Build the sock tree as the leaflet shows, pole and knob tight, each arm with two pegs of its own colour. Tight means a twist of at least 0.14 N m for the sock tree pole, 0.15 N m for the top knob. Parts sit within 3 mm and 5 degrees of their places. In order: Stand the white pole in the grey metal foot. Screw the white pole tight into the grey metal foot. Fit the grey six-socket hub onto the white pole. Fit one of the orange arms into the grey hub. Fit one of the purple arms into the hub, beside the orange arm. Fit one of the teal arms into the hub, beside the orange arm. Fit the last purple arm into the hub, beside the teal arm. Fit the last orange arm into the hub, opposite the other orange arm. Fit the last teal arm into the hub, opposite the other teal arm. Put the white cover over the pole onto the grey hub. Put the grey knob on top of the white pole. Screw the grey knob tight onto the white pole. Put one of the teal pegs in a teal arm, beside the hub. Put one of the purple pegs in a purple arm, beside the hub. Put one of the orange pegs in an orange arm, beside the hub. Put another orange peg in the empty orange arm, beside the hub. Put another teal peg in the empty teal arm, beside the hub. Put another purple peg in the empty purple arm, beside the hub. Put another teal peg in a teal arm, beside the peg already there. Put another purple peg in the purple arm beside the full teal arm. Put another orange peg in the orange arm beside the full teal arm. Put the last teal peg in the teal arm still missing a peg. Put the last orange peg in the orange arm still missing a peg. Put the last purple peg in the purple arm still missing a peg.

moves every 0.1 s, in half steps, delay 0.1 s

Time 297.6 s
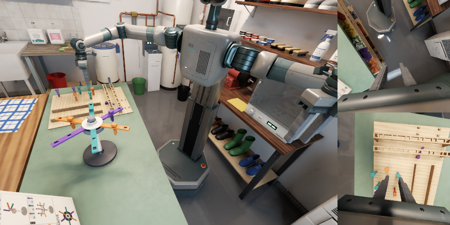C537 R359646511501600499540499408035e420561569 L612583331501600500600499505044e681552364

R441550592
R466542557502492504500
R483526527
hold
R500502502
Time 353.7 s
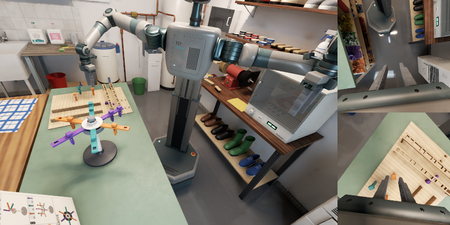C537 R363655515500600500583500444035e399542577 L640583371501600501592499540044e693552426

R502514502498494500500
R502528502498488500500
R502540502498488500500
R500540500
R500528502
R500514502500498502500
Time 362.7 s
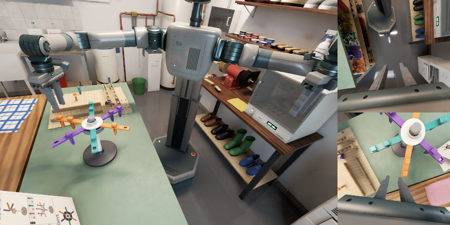C537 R381617397499600499490499400032e380563482 L641584371501600501592499540044e694552426

R442542656500498498503e472502649
R444544656e480496651
R444544656
R445542658
R443542658
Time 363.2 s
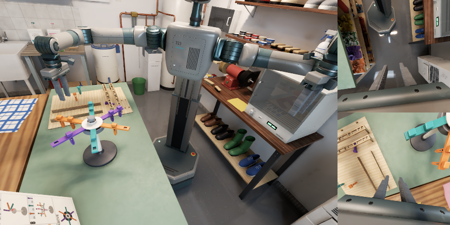C537 R370626428500600499491499400035e376562514 L640583371501600501592499540044e693552426

R443542658502498500500
R444544656
R444544656
R444542656
R444542656
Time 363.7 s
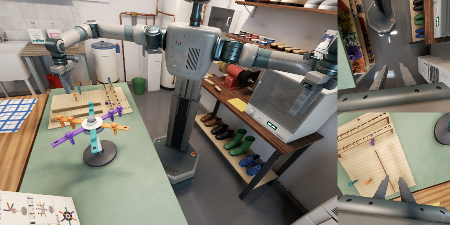C537 R358635459500600500492500400035e380556541 L640583371501600501592499540044e693552426

R444542656
R442542656500498500500
R442542656e536468581
R442542656e536470571
R444542654
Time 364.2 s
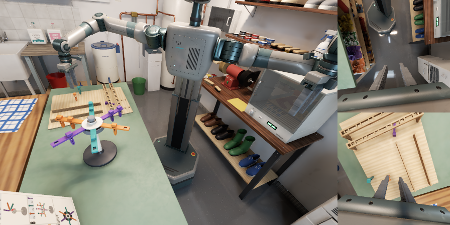C537 R346644490500600500493500400035e387548560 L640583371501600501592499540044e693552426

R446544652500500500500
R454544631
R467546597
R480538559
R491526528
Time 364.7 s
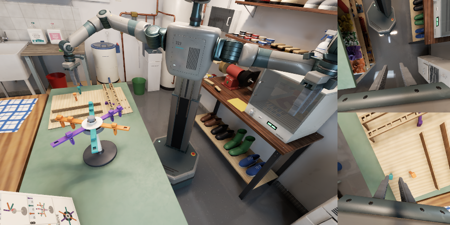C537 R338653514501600499493499400035e391545566 L640583371501600501592499540044e693552426

hold
hold
hold
hold
hold
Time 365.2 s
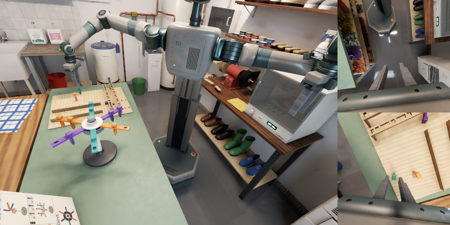C537 R337655515500600500493500400035e391545566 L640583371501600501592499540044e693552426

hold
R504498500
R504498498500498500500
hold
hold
R502498502500500500500
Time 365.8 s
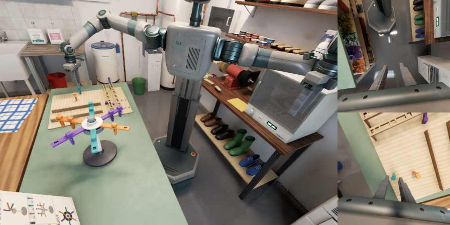C537 R338655515500600500494500400035e391545566 L640583371501600501592499540044e693552426

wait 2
R500512502
R498528504500502500500
R498540504
R498542502
R500530502
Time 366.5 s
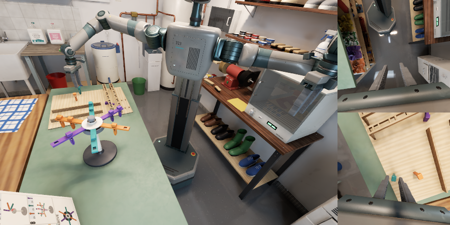C537 R337660515501600500493500400035e389547564 L640583371501600501592499540044e693552426

hold
hold
R502498502500500502474
R502498502
hold
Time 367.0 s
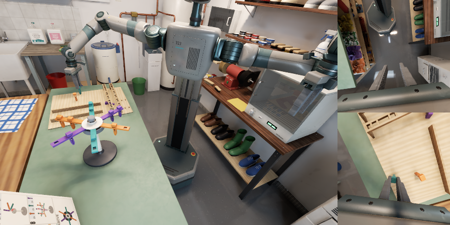C537 R337662515500600500493500400017e389547563 L640583371501600501592499540044e693552426

R502498502500500500500
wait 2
R502470502
R502440500
R502400500500498500500e521480533
R506380492500494500500e525478537
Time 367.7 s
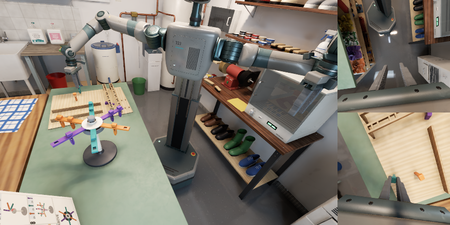C537 R337657515500600500493500400017e391545566 L640583371501600501592499540044e693552426

R529386457500482500500
R554408416500468500500
R573428382500458498500
R582436364500452498500
R584436360500452498500
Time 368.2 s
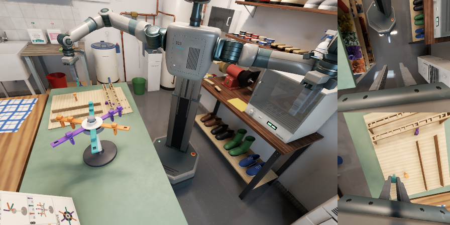C537 R345637502500600500510500401017e391543566 L640583371501600501592499540044e693552426

R586436361500452500500
R586436363498452500500
R586436363500452500500
R586438361500450498500
R586438361500450498500
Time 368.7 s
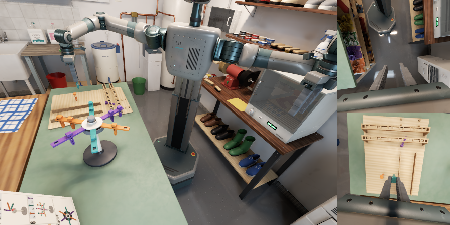C537 R362625474499600500543500410017e384550553 L640583371501600501592499540044e693552426

R584438362500450498500
R584436362500452500500e460542365
R586436361500452500500
R586436361500452500500
R586436361500452500500
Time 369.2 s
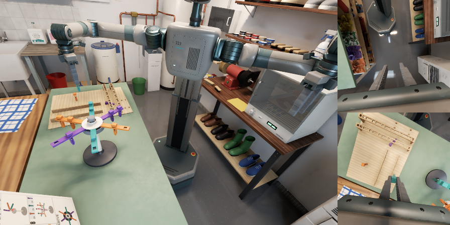C537 R380611442500600500573500432017e377558526 L640583371501600501592499540044e693552426

R586438361498452500500
R588444359498452500500e505496328
R588448357498452500500e513470336
R588456357500450500500e521454337
R590464355498450500500e533442343 Le498500500
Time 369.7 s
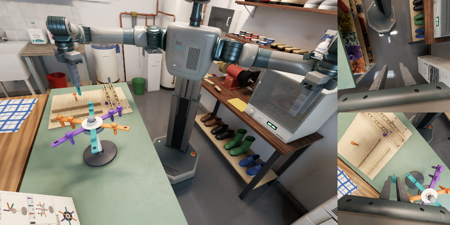C537 R396601416500600501590500457017e377557492 L640583371501600501592499540044e693552426

R590476355498452500500e544452347
R590484353498452500500e554464348
R590492353498452500500
R590496353498452500500
R590500353498452500500
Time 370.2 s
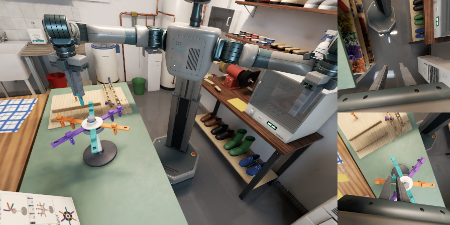C537 R414597386500600501599500490017e388549461 L641583371501600501592499540044e694552426

R590500353498452500500
R590500353496452500500
R588502353496452500500
R584510360496452500500
R576522372496454500500e627496388
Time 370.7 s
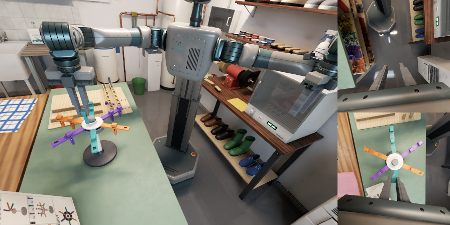C537 R434598353501600501596499526017e410548433 L641584371501600501592499540044e694552426

R555542410496466502500e594510423
R531554451e553522458
R508546484e520524483 Le498496496
Re506514494
R496510504
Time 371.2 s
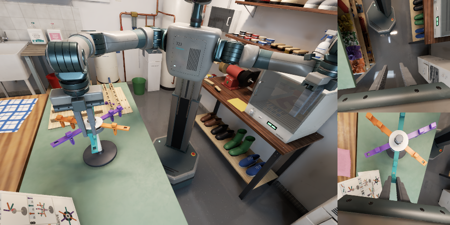C537 R441605341499600500591501541017e421550424 L641584371501600501592499540044e694552426

hold
hold
hold
hold
hold
